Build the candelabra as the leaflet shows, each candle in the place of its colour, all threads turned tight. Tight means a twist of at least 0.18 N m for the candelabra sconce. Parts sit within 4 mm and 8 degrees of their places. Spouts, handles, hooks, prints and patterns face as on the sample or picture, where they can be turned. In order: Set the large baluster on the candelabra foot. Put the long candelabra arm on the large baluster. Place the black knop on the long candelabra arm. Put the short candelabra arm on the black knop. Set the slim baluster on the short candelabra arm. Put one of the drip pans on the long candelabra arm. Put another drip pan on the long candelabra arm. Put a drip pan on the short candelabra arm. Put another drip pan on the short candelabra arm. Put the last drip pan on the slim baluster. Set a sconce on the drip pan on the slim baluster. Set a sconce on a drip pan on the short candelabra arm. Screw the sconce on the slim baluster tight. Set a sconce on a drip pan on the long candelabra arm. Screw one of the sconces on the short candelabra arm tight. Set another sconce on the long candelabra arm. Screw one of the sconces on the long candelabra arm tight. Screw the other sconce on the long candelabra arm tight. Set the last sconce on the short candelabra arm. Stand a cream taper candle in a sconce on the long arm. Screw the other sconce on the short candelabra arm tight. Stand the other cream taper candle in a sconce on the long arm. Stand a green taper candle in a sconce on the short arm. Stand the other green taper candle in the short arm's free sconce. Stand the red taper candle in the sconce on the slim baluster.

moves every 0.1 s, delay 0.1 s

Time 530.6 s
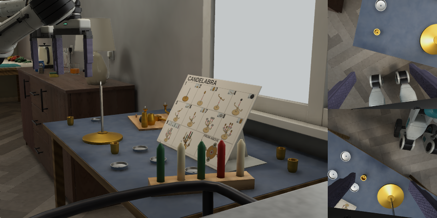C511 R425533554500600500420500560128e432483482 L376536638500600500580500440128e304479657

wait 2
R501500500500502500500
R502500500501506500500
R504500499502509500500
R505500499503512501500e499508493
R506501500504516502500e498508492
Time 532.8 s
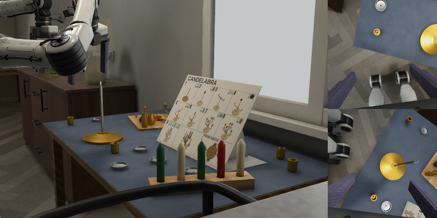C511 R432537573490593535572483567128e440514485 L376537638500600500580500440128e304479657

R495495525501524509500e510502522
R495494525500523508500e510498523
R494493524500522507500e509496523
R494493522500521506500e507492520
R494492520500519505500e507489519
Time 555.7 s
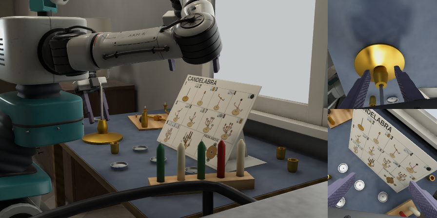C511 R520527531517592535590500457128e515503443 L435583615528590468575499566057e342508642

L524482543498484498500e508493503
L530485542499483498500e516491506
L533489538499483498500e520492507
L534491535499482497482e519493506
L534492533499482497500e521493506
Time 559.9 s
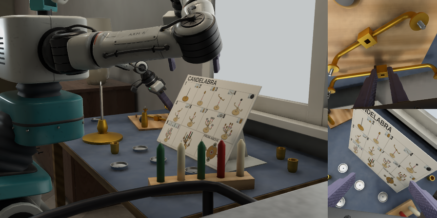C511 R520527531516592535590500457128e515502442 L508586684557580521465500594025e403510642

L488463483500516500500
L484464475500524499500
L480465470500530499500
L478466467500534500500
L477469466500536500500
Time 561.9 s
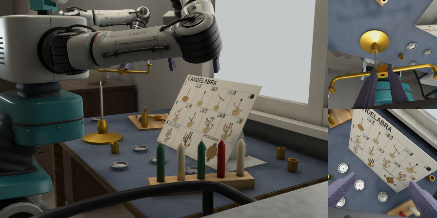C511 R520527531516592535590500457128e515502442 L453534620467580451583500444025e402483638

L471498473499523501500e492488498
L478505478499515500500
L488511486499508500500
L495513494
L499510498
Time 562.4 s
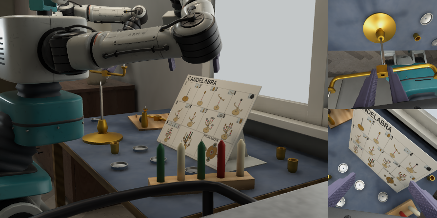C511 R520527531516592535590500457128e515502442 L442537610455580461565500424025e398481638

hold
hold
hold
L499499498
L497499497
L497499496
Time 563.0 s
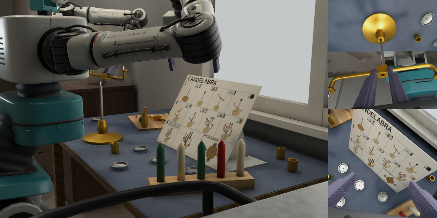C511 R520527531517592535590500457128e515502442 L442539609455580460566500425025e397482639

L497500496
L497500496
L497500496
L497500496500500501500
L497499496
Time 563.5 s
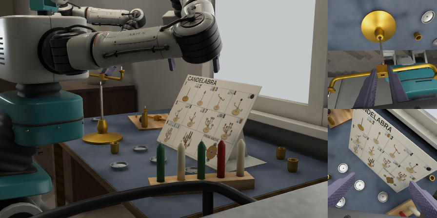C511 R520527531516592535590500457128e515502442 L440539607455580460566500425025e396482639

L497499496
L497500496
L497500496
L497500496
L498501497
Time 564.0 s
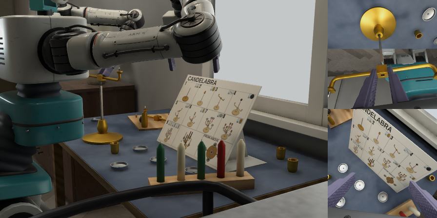C511 R520527531516592535590500457128e515502442 L439539605454580461566500425025e395482640

L499503498
L499504499e499499500
L499504500e499499500
L500504500500499500500e499500500
L500504500
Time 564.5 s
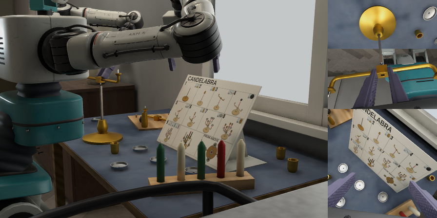C511 R520527531517592535590500457128e515503442 L438541604454580460566500425025e394482640

L500504500
L500504500
L500504500
L500504500
L500505500
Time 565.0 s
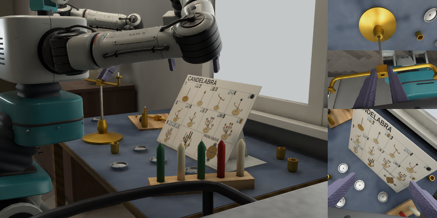C511 R520527531517592535590500457128e515503442 L438544604455580460566500425025e394483640

L500505500
L500506500
L500504500
L500502500
hold
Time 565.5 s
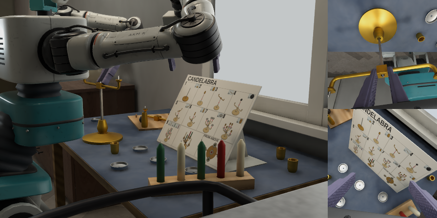C511 R520527531517592535590500457128e515503442 L438547604455580460566500425025e395484641

hold
L500506500
L500515500
L500524500
L500530500e504510502
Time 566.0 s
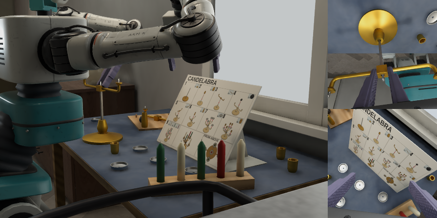C511 R520527531517592535590500457128e515503442 L438552604455580460566500425025e395487642

L500533500e505511502
L500533500e505512502
L500532500
L500530499
L500524500
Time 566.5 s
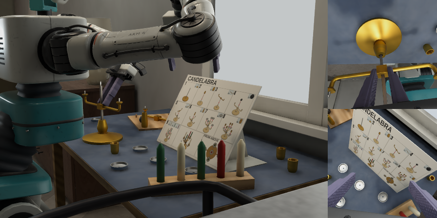C511 R520527531517592535590500457128e515502442 L438570604455580460566500425025e398495643

L499517500
L499510500
L499506499500500500514
hold
hold
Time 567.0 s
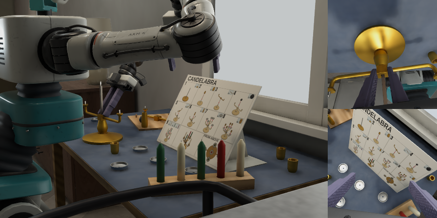C511 R520527531517592535590500457128e515502442 L438577604455580460566500425025e399497643

hold
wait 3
L500501500
hold
hold
L506496505
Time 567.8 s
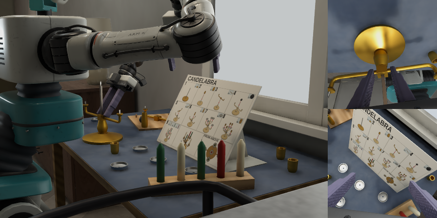C511 R520527531517592535590500457128e515502442 L438577604455580460566500425039e399497643

L513492511
L518490517500496499500e507497497
L521490521501491499500e505495497
L523491525502482499500
L525492528503475498500
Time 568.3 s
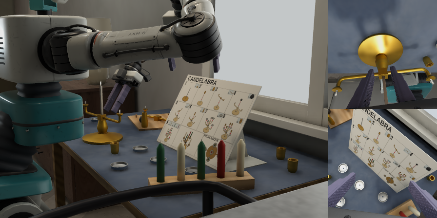C511 R520527531517592535590500457128e515502442 L447573612460580456574500432039e402496642

L525494532503470498500
L524495534504467498512
L522496534505465498500
L521497534505465499500e482495504
L520499535504465500500e485495503
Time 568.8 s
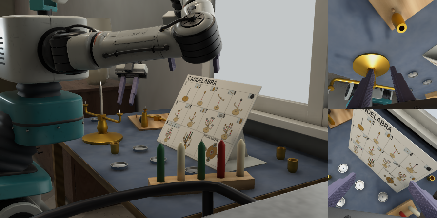C511 R520527531517592535590500457128e515502442 L460570630493585447599500488050e393496644

L520500536504466500500e486498503
L518503537505466500500e487498503
L517506538505465501500
L517510539504466502500e493507503
L515515539504468502500e498509503
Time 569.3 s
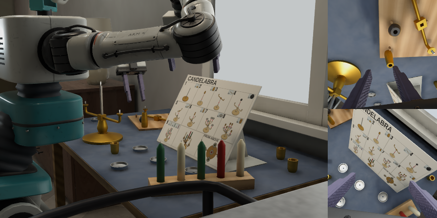C511 R520527531517592535590500457128e515502442 L470571651524589460586500552051e388497646

L511522532503473502500e500506501
L507525523502479501500
L505522513502489501500
L502517506501496500500
L501509501
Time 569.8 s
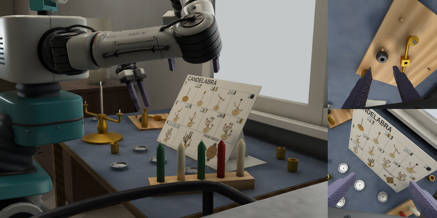C511 R520527531517592535590500457128e515502442 L474583664533591475560500580051e389501646

hold
hold
hold
hold
L500506499
L501512499
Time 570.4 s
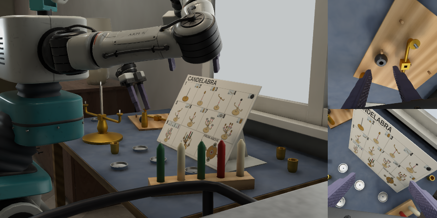C511 R520527531517592535590500457128e515502442 L474585664534591475560500580051e389502646

L501518499
L500520499
L500518500
L500514500500500500460
L500509500500500500460
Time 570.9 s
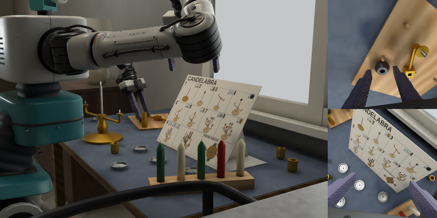C511 R520527531517592535590500457128e515502442 L475594664534591475560500580051e391507646

L500505500500500500460
L500503500500500500460
L500502500500500500490
L500502500500500501490
L500502500500500501490
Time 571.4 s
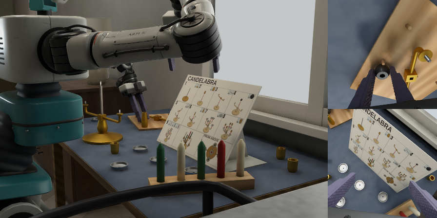C511 R520527531517592535590500457128e515502442 L475596664534591475560500580036e391507646

hold
hold
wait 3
L500490500
L499477499
L497464495500502500500
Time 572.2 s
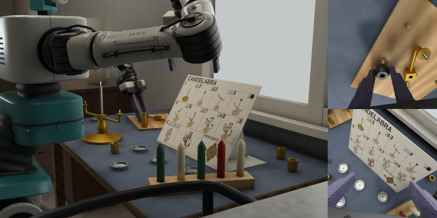C511 R520527531516592535590500457128e515502442 L475591664533591475560500580036e390505646

L493459488500503500500
L488458481500505500500
L484459475500507500500
L483460471499509500500
L481462469499510500500
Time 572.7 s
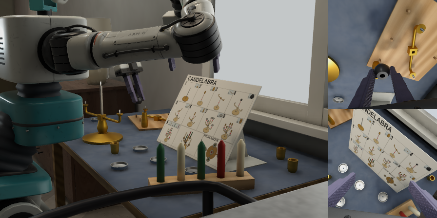C511 R520527531516592535590500457128e515502442 L468568653531591472568499573036e378494646

L480464467499510500500
L479466465499510501500
L479468464499511501500
L479469464499511501500
L478470463499511500500
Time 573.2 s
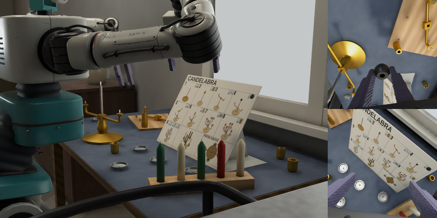C511 R520527531516592535590500457128e515502442 L457550634524591467581500559036e366488645

L477471461499510500500
L476474460499510501500e485494496
L476477460499509501500e487492495
L477482461499508501500
L478488464499507500500
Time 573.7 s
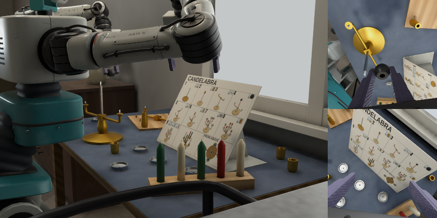C511 R520527531516592535590500457128e515502442 L444536612518591463590500544036e357486642

L482498471499505500500
L487507479499503500500
L493513488
L498514495
L500509499
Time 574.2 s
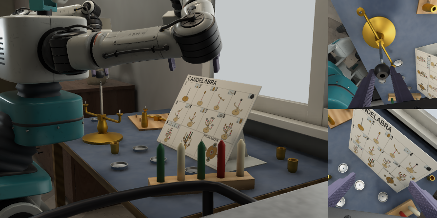C511 R520527531516592535590500457128e515502442 L438540602517591462592500539036e353489642

hold
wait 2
L500501500
L501502499
L502504499
L501505500
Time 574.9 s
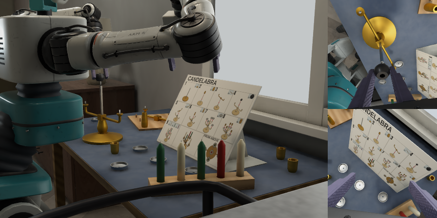C511 R520527531517592535590500457128e515502442 L438541602517591462592500539036e354489643

L500505500
L500505500
L500505500
L500505500
L500505500
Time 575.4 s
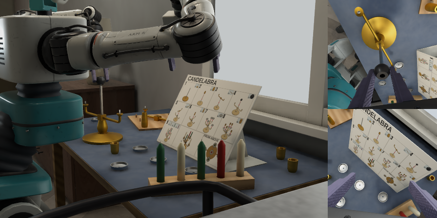C511 R520527531517592535590500457128e515502442 L438544602517591462592500539036e354490643

L500505500
L500505500
L500505500
L500505500e501497499
L500505500
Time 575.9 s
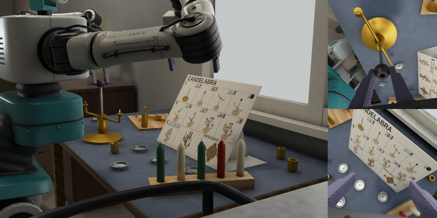C511 R520527531517592535590500457128e515502442 L438547602517591461592500539036e354490643

L500504500
hold
hold
hold
L500508500
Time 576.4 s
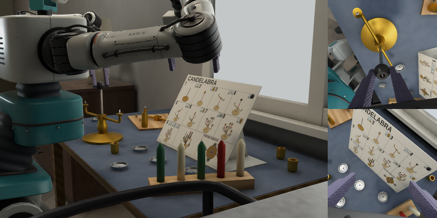C511 R520527531517592535590500457128e515502442 L438549602517591462592500539036e353490643

L500518500
L500527500
L500533500
L500535500
L499533500
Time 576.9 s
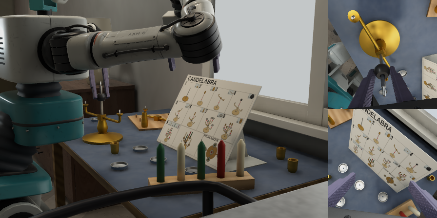C511 R520527531517592535590500457128e515502442 L438564602516591461592500539036e354495644

L500526501
L500519500
L500512500
L500506500500500501515
L500503500
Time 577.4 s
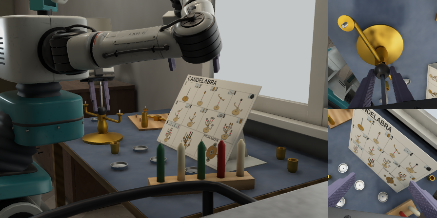C511 R520527531517592535590500457128e515502442 L438573602516591461592500539036e356498645

hold
hold
hold
hold
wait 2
L497493507
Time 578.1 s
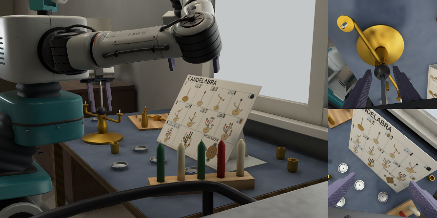C511 R520527531517592535590500457128e515502442 L438574602516591461592501539051e356498645

L495487514
L496485522500497499500
L500486529501492500500
L510487536501485500500
L520489541500477500500
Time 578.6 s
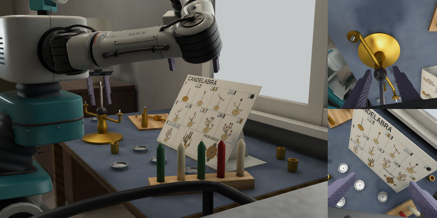C511 R520527531517592535590500457128e515502442 L437567613520591464588500547051e349499644

L528492543500470501500
L532496542501467501488
L533498540501466500500
L532499538501465500500e516489502
L532501536501465500500e521486502
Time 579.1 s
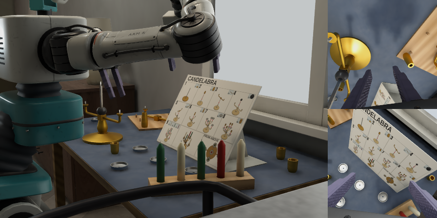C511 R520527531517592535590500457128e515502442 L453564636536591480547501588039e355496645

L533503535501465500500
L532505535501465500500
L532507534501465500500e534495502
L533509534501464500500
L534512534501465500500
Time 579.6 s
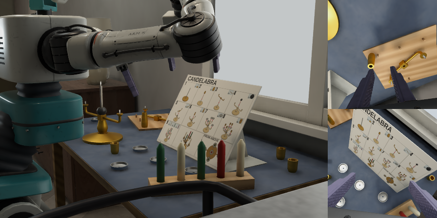C511 R520527531517592535590500457128e515502442 L471566656539592507481500598039e373491646

L534516533501467500500
L533521531500469500500
L527525525500475500500
L519527517501482500500
L510523510501491500500
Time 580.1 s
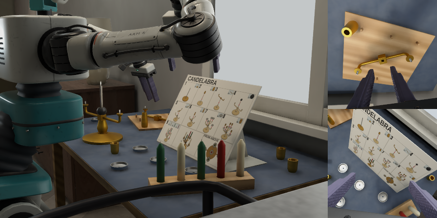C511 R520527531517592535590500457128e515502442 L487577672528592526432501573039e399494642

L504518504
L501510501
L500503500501500500500
hold
hold
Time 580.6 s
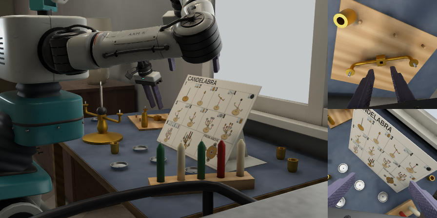C511 R520527531517592535590500457128e515502442 L489583674527592528428500570039e401497642

L500506499
L500512499
L500517499e499513502
L500518500e501515502
L500517500e501509500
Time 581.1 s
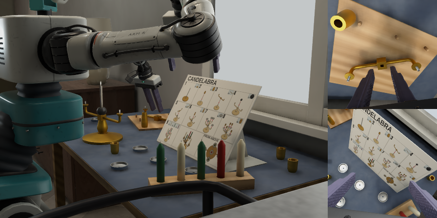C511 R520527531517592535590500457128e515502442 L489589673527592528428500570039e402501643

L501512500500500499461
L500508500
L499506500
hold
hold
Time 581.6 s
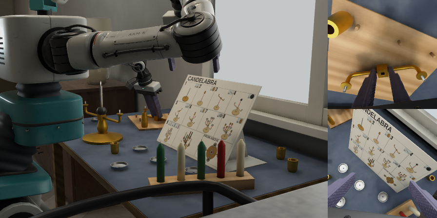C511 R520527531517592535590500457128e515502442 L489594674528592528428500570025e402503643

hold
hold
L500489500
L500476499
L497463495500503500500
L491458488500508500500
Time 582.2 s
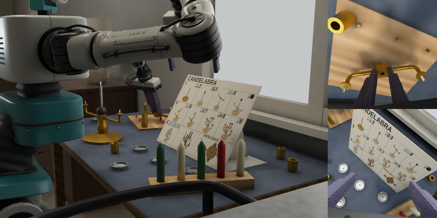C511 R520527531516592535590500457128e515502442 L488585672528592527430500571025e399499643

L485455479500515500500
L480455471500522500500
L476458466500526500500e458484504
L474460463500529500500e458489502
L472463461499531500500e460495501
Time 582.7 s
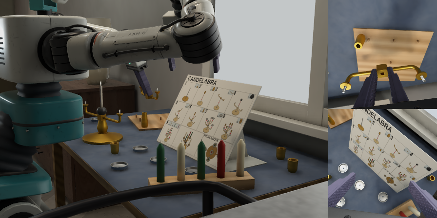C511 R520527531516592535590500457128e515503442 L477562656537592514465500594025e378490645

L471465460499532501500
L470466459500533500500
L469467458500534500500
L468469457500534501500
L467471456499533501500
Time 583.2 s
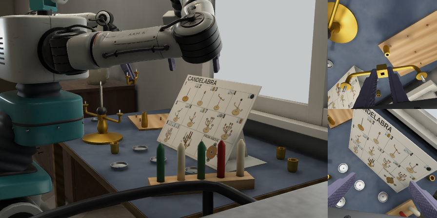C511 R520527531516592535590500457128e515502442 L460543634538592490526499596025e360491645

L465474455499531500500e482500496
L464477455499529500500e484499496
L466482458500525500500e487500497
L469489462500520500500e489501497
L475498469499514501500
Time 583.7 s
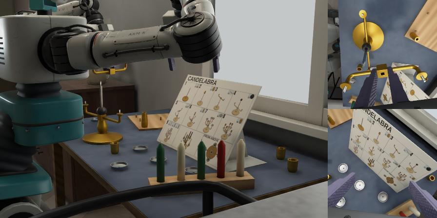C511 R520527531516592535590500457128e515502442 L442533610529592474570499572025e352491643

L482506478499509501500
L490512487499505500500
L496514494
L499509498
hold
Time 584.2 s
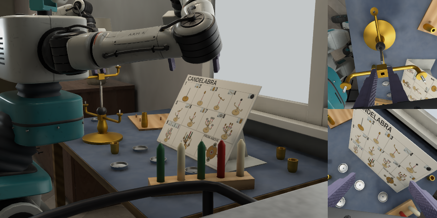C511 R520527531516592535590500457128e515502442 L437538604526592471576500566025e349494643

hold
hold
L501501500
L502503500
L501504500
L500504500
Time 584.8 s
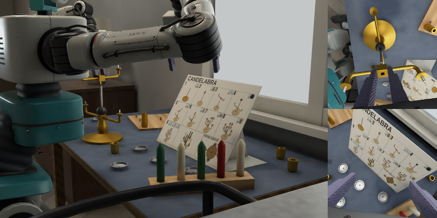C511 R520527531517592535590500457128e515502442 L437540604526592471576500566025e349495643

L500505500
L500505500
L500504501
L500504500
L500505500
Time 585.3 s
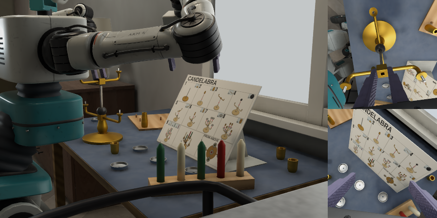C511 R520527531517592535590500457128e515502442 L437543604526592471576500566025e349496643

L500505500
L500505500
L500504500
L500504500
L500504500
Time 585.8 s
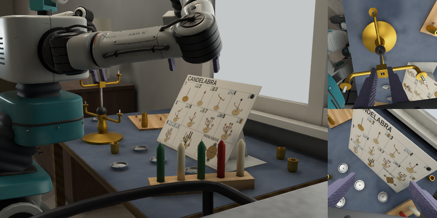C511 R520527531517592535590500457128e515502442 L437546604526592471575500566025e348497643

L500503500
hold
hold
hold
L500508500
L500518500
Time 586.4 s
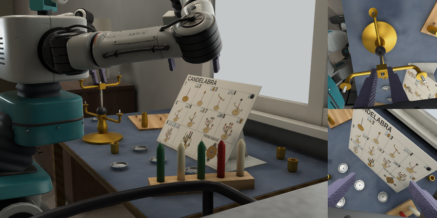C511 R520527531517592535590500457128e515502442 L437547604526592471576500566025e348498643

L499527500
L499532500
L500529500
L500521500
L499512500e500498499
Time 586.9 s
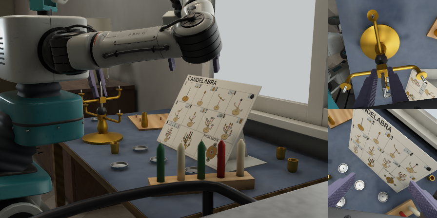C511 R520527531517592535590500457128e515502442 L437562604526592470575500566025e347502643

L500506500500500500514e499498500
hold
hold
hold
hold
